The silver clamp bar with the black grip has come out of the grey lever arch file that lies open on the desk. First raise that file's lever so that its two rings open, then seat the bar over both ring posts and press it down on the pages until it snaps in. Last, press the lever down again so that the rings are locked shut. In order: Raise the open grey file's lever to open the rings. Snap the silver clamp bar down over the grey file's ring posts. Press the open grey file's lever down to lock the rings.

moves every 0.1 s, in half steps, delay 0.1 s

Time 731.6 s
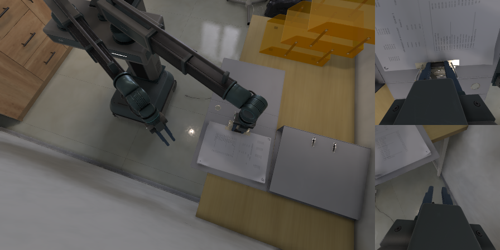C570 R476680301536584459424500435022e436627345 L552690315500600500404500529033e533627333

hold
hold
hold
L498496501500500500510
L498496501500500500506
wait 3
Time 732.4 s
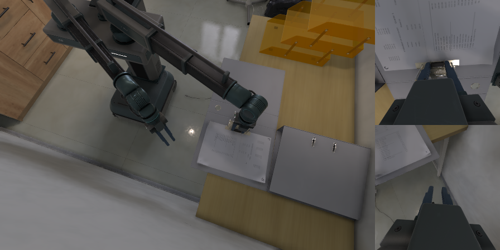C570 R476679301536584459424500435022e436627345 L552690316500600500404500529042e533627333

hold
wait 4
R500498503 L498496501
R500504503 L498502501
R498506501 L498506501
hold
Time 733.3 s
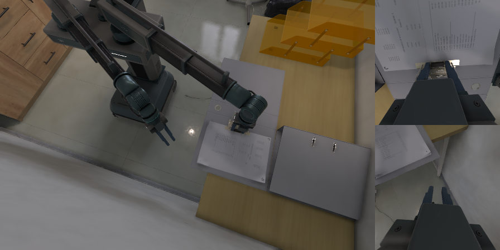C570 R475680301536584459424500435022e436627345 L552690316500600500404501529039e533627333

hold
hold
R502498499 L498498501
R502486499e503486500 L498486501e500486500
R500476500e501476502 L498476501e500476500
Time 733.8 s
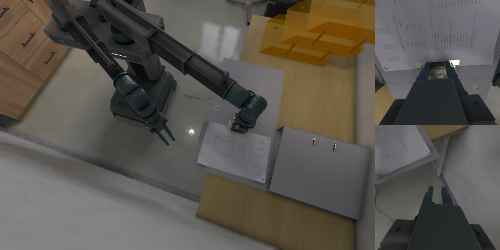C570 R476680301536584459424500435022e436628345 L552690316500600500404500529039e533628333

R497472503e501476502 L498472501e502476499
L497482503
hold
hold
hold
L495494488498500491461
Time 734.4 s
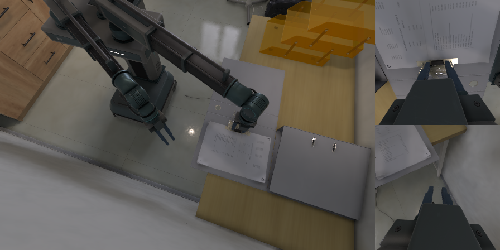C570 R476677301536584459424500435022e436624345 L552687316500600500404500529039e533624333

L493492480494500481500
L496488485491500471500
L500482494487500464500
L504472499486500459500
L509462498485502455500
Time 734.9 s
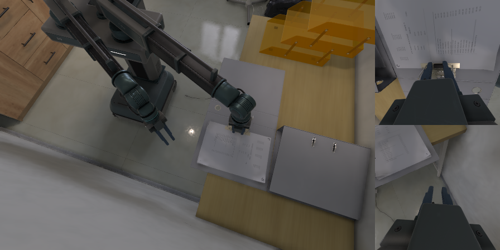C570 R476677301536584459424500435022e436624345 L551686312520598494406521529019e521624334

L510452497485502452500
L510444499485502452500
L510436502487500454500
L508430506485500455500
L509430516486500459500
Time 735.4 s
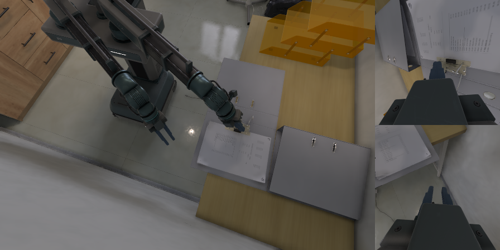C570 R476677301536584459424500435022e436624345 L554674312558579482425561524000e501624343

L509438529490500467500
L503458534493500480500
L494480534
L485494526
L479500515501500502500
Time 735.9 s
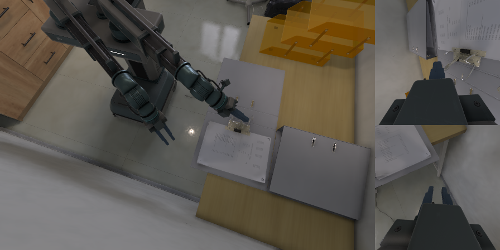C570 R476677301536584459424500435022e436624345 L555662319576561476442580518000e491624353

L472506511502500506500
L468512512503500510500
L465518511503500513500
L466522513504500515500
L469524510504500517500
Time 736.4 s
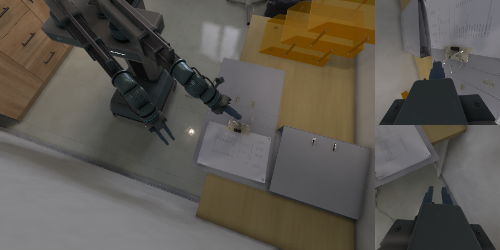C570 R475677301536584459424500435022e436624345 L548666322572566477437575520000e487624356

L472526511506500519500
L478526508507500520500
L481528508507500520500
L485528507507500523500
L487530506508500525500
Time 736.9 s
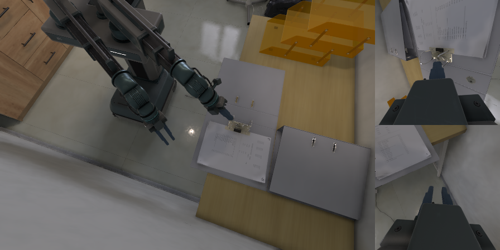C570 R475677301536584459424500435022e436624345 L541673324560578481426563524000e488624355

L490530503509500526500
L493530504510500531500
L495530504510500533500
L497524503510500533500
L497512500508500522500
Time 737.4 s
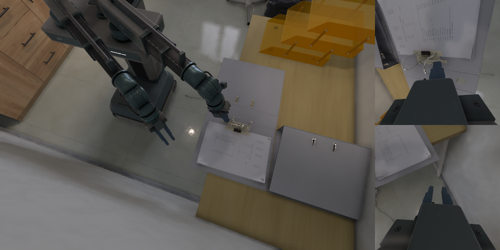C570 R476677301536584459424500435022e436624345 L539682325537592488412539528000e499624351

hold
L497496503
hold
hold
hold
L492490506496500493500
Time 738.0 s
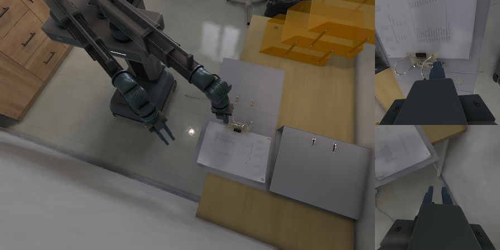C570 R475677301536584459424500435022e436624345 L539684325528596491409529530000e504624349

L482482513494500484540
L470474526492500475540
L461468538491500471540
L459468556491500474540
L460472571493500480540
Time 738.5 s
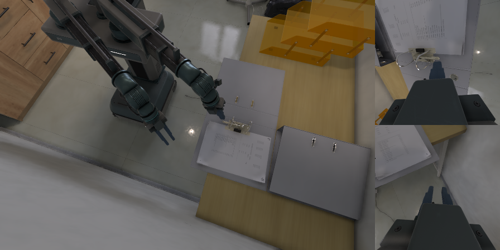C570 R476677301536584459424500435022e436624345 L533680330543589487415545527000e489624357

L466478581496500485540
L471482583497500490538
L479488571498500494500
L485492550
L494494526
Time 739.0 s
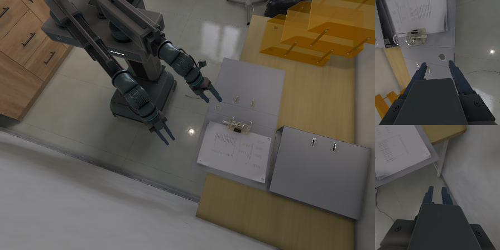C570 R476677301536584459424500435022e436624345 L525676350554582482422557525060e473624379

hold
L498496501500500500500
hold
hold
hold
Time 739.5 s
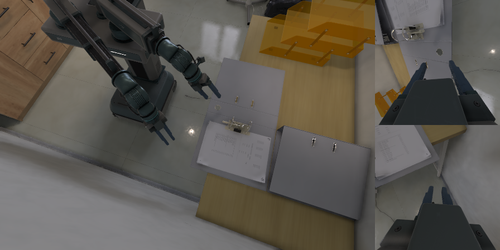C570 R476677301536584459424500435022e436624345 L524676353555582482422557525060e472624382

hold
hold
hold
hold
hold
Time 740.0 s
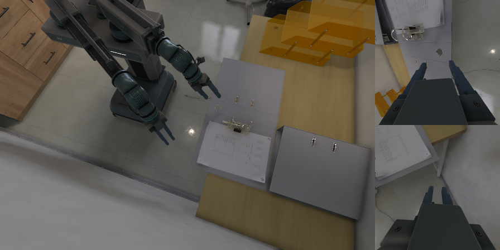C570 R476677301536584459424500435022e436624345 L524676353554582482422557525060e472624382

done
